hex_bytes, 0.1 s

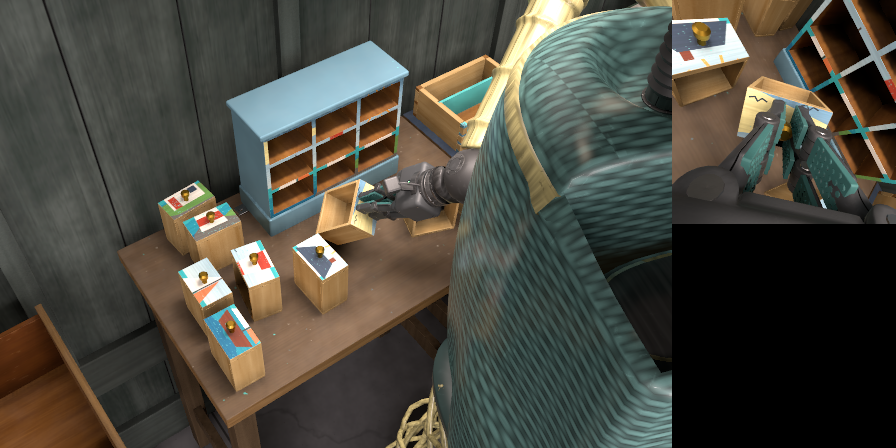R 71 955 875, -61 69 38, 20 -33 92, 9. Camera 1899, 0 75 66, 100 0 0

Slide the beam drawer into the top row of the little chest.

8167C57EF73C9248B1FFF
